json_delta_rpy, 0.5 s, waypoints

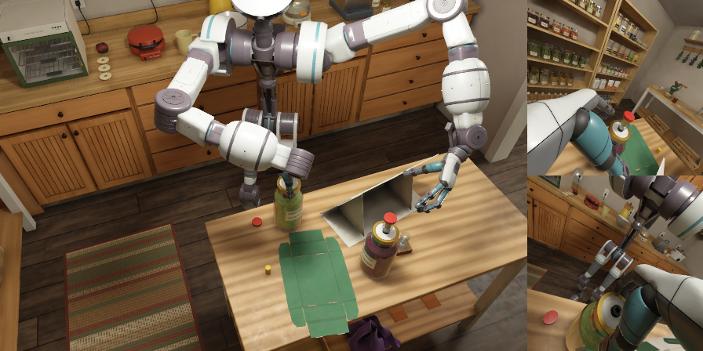R 468 162 235, -1 2 -100, -98 -22 0, 96, tips 21 0 153, 34 116 155, 9 117 154. L 517 589 333, 18 -79 -58, -97 -24 2, 119, tips 21 14 152, 30 -130 154, 6 -130 154. Base. Camera 1492 272 1417, -66 -13 -74, -17 98 -2

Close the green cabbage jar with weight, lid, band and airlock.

{"right": {"position": {"x": -0.6, "y": 0.6, "z": -0.2}, "rotation": {"roll": -0.9, "pitch": -0.8, "yaw": 60.3}, "thumb": {"thumb_x": 0.0, "thumb_y": -0.1, "thumb_z": 0.0}, "index": {"index_x": 0.0, "index_y": 0.6, "index_z": -0.1}, "middle": {"middle_x": 0.0, "middle_y": 0.4, "middle_z": 0.0}}, "left": {"position": {"x": -0.5, "y": 0.2, "z": -0.2}, "thumb": {"thumb_x": -0.1, "thumb_y": -0.1, "thumb_z": 0.0}, "index": {"index_x": 0.0, "index_y": 0.1, "index_z": 0.0}, "middle": {"middle_x": 0.0, "middle_y": 0.1, "middle_z": 0.0}}, "base": {"forward": 0.1, "left": 0.0, "turn_left": 0.0}}
